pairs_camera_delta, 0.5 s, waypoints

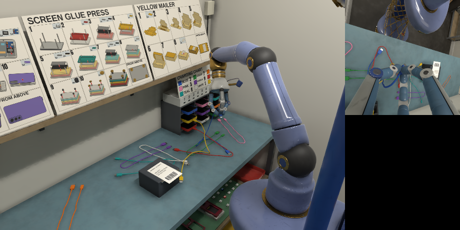R 210 -13 1243, 4 100 -8, -84 -1 -54, 4, tips 0 -11 147, 5 3 142, -10 9 147. Base. Camera 759, 0 -89 -45

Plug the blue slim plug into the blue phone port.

position x=-15 y=-72 z=-15 rotation rx=+5.4 ry=+36.6 rz=+16.7 grip=-4 thumb thumb_x=+0 thumb_y=+8 thumb_z=-4 index index_x=-3 index_y=-1 index_z=-2 middle middle_x=+10 middle_y=-9 middle_z=-6 | base forward=+0 left=+0 turn_left=+0.0
